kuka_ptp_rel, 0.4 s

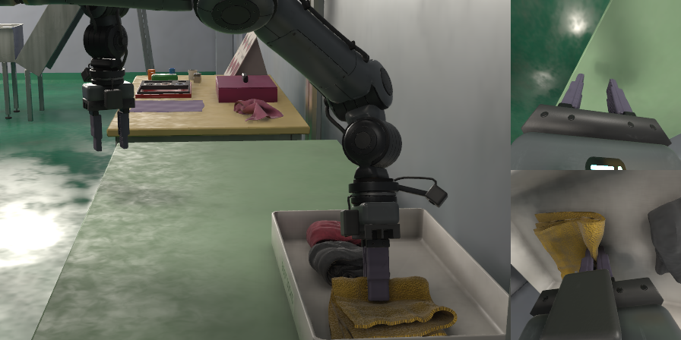R joints 90 22 -133 57 -69 13 -32, 567 -371 830, -11 -30 -95, 34 89 -32, 10. L joints 110 63 -127 122 -69 -3 56, 382 332 921, 1 0 -100, 100 1 1, 44. Torso joints 428. Base. Camera -24 -1246 1260, 41 88 -24, 91 -42 0

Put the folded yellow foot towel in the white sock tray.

R: PTP_REL {A1 -0.33, A2 -1.08, A3 0.31, A4 -0.92, A5 -0.10, A6 0.16, A7 0.42}
R: GRIP(45.6)
L: PTP_REL {A1 -0.05, A2 -0.11, A3 0.03, A4 0.00, A5 0.06, A6 0.01, A7 0.10}
